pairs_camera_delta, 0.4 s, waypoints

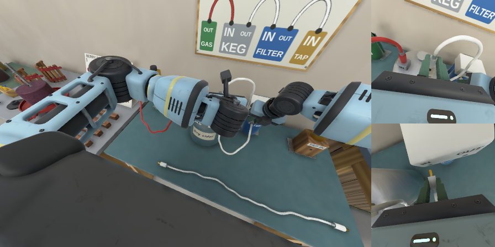R 295 -13 545, -1 27 96, 91 39 -10, 17. L 145 -109 471, 22 -46 86, 97 17 -15, 17. Base. Camera 604, 0 -64 -77

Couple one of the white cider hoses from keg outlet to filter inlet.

R: position x=+8 y=-11 z=+9 rotation rx=+0.1 ry=+0.0 rz=+0.0 grip=-17 | L: position x=+0 y=+10 z=+12 rotation rx=+0.0 ry=+0.1 rz=+0.0 grip=-17 | base forward=+0 left=+0 turn_left=+0.0
